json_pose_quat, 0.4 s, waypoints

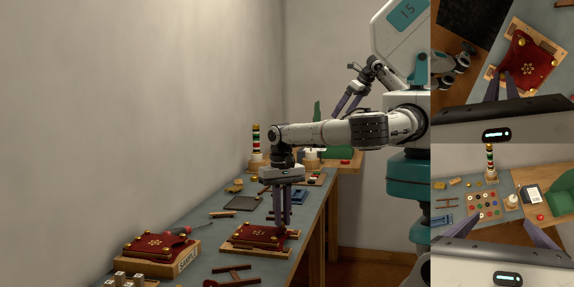R 462 -330 1132, 57 -3 -82, -6 -100 0, 128. L 315 460 893, 0 0 -100, 58 82 0, 16. Base. Camera -331 1575 1338, 61 -77 -16, -79 -62 -4
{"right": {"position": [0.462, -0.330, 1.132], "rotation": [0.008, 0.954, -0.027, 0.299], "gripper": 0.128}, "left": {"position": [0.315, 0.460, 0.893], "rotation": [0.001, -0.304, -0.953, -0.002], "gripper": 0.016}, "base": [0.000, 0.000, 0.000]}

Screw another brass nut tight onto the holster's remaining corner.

{"right": {"position": [0.462, -0.329, 1.132]}, "left": {"position": [0.315, 0.460, 0.890], "rotation": [0.000, -0.400, -0.917, -0.003], "gripper": 0.007}}
